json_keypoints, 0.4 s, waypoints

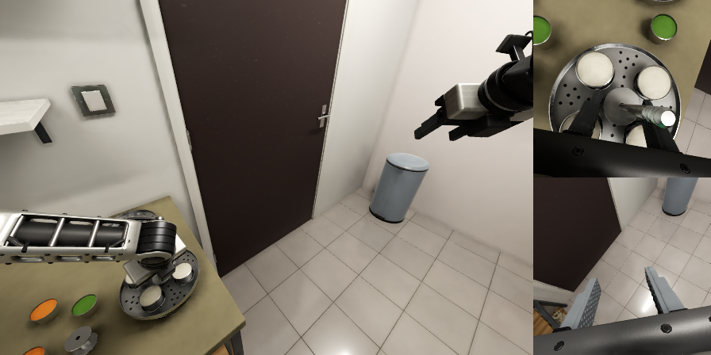R 469 -416 406, 69 -18 -70, -26 -97 0, 57. L 468 217 83, 37 34 -87, 68 -74 0, 48. Base. Camera 129 -13 542, 84 -12 -53, -14 -99 0
{"right": {"points": [386.2, -394.7, 490.8, 478.4, -379.2, 406.3, 458.6, -453.7, 406.2]}, "left": {"points": [423.3, 177.0, 187.4, 490.6, 192.4, 83.5, 444.7, 242.4, 83.4]}, "base": [0.0, 0.0, 0.000]}

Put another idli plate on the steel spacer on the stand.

{"right": {"points": [387.0, -394.2, 491.2, 478.7, -379.4, 406.0, 458.4, -453.8, 406.1]}, "left": {"points": [423.5, 177.0, 191.4, 494.0, 188.8, 87.4, 441.2, 246.1, 87.3]}}
